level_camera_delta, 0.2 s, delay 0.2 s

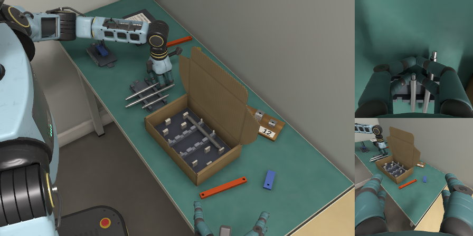R 100 691 294, 23 38 90, 97 -9 -21, 112, tips 19 -66 131, 19 66 131, -19 66 131, -19 -66 131. L -66 958 930, 0 100 0, 55 0 -83, 0, tips 19 9 127, 19 -3 125, -19 -11 128, -19 10 128. Base. Camera 1777, 0 78 62, 100 1 0

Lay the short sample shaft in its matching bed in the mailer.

R499500500 L481464488500500500521t500510505i500484507m500492504r500509504 B500500500
